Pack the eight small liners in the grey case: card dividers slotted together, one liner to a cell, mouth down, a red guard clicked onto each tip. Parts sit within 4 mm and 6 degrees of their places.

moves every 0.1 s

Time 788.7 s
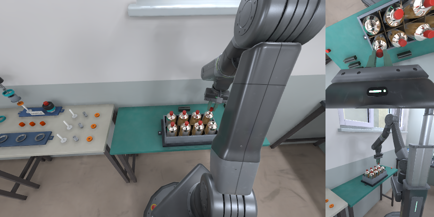C549 R562646370500600500402500521019e542518312

R500504499
R500508498
R500509498
R501507499
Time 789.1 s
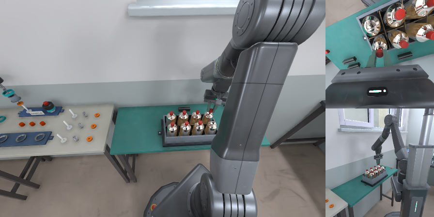C549 R562649370500600500402500521019e543519314

R501507499
R500508499
R500509499
R500510499
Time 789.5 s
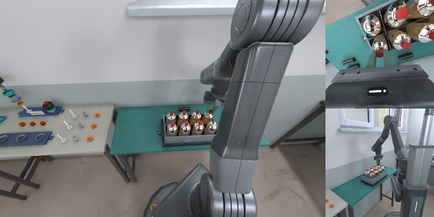C549 R562651370500600500402500520019e543520316

R500511499500500500500
hold
hold
R500506499
R500502499500500500517
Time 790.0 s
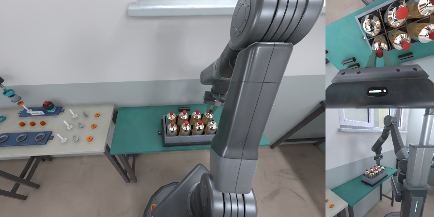C549 R562651370500600500402500520019e543520316

R500501499
hold
hold
R501496498
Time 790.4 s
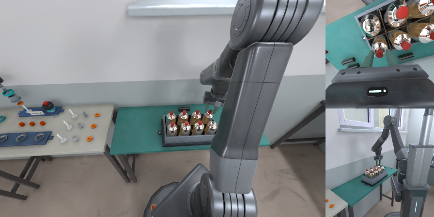C549 R562652370500600500402500520036e543520315

R502483498
R506471498
R522471497
R539479497
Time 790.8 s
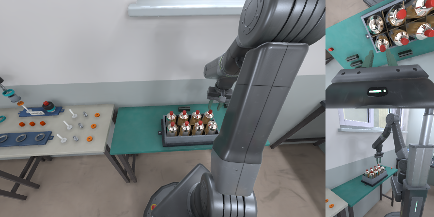C549 R567642369500600501402500520036e544517309

R549491496
R551501496
R550512496
R547520496
